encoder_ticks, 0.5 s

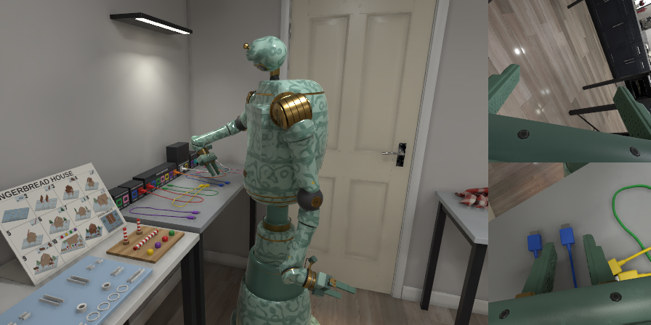R joints -1 66 -15 82 138 -122 84, 226 -459 933, -44 47 -76, 73 69 0, 32. L joints -17 -2 9 39 8 -106 73, -166 320 691, -90 31 -32, -2 69 72, 110. Torso joints 462. Base. Camera 375 1180 1437, -18 -95 -26, -98 19 1
2033,2798,1873,2976,3613,656,3003,32,1851,2030,2153,2488,2134,841,2877,110,462,0,0,2048

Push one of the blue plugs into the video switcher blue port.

1986,2774,1890,2982,3563,704,2970,29,1851,2030,2153,2488,2133,841,2877,110,462,0,0,2048
